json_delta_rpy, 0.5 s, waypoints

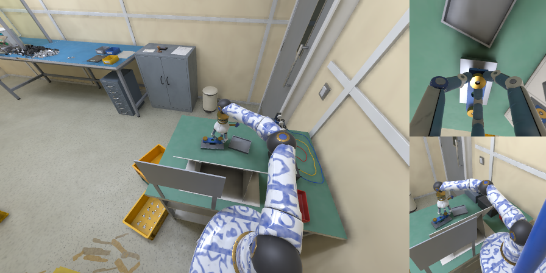R 621 188 70, 0 0 -100, -96 26 0, 24, tips 0 -20 146, 18 9 146, -16 10 145. Base. Head 11 49. Camera 17 167 767, 65 13 -75, 20 -98 0

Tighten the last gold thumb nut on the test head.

{"arm": {"position": {"x": -0.1, "y": 0.8, "z": 0.7}, "rotation": {"roll": 0.0, "pitch": -0.1, "yaw": -65.0}, "grip": 0.06, "thumb": {"thumb_x": 0.0, "thumb_y": 11.6, "thumb_z": -4.7}, "index": {"index_x": -16.7, "index_y": -8.2, "index_z": -8.5}, "middle": {"middle_x": 12.6, "middle_y": -9.0, "middle_z": -7.1}}}
